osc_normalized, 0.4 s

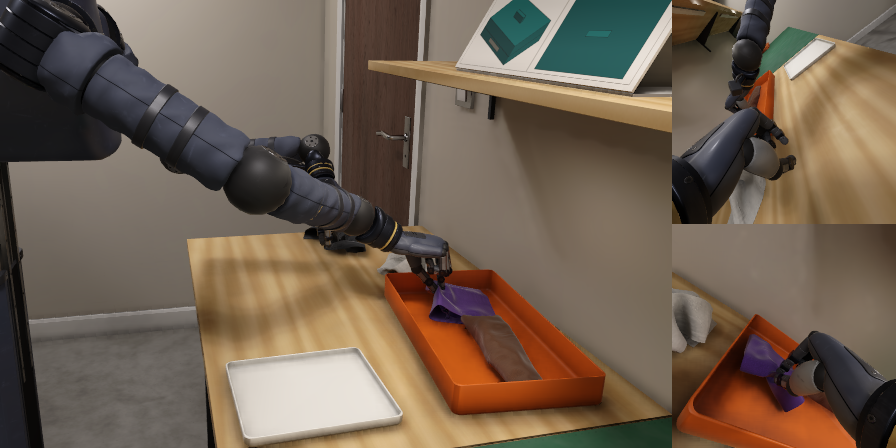R 703 -74 57, 36 -4 -93, 93 -8 36, 0, tips 15 38 125, 17 51 126, 6 45 63, -10 43 56, -22 42 51. L 526 144 85, 2 -20 -98, -11 97 -20, 10, tips 15 -29 124, 15 -65 125, 6 -44 74, -10 -40 66, -22 -39 60. Base. Camera 265 -1173 520, 20 94 -28, 98 -20 2

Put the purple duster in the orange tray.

[-0.059, 0.000, -0.104, 0.007, 0.051, 0.001, 0.99, 0.000, 0.000, 0.000, 0.000, 0.000, 0.000, 0.000, 0.000, 0.000, 0.000, 0.000, 0.000, 0.000, 0.000, 0.000, 0.000, 0.000, 0.000, 0.000, 0.000, 0.000, 0.80, 0.000, 0.000, 0.000, 0.000, 0.000, 0.000, 0.000, 0.000, 0.000, 0.000, 0.000, 0.000, 0.000, 0.000, 0.000, 0.000, 0.000, 0.000]
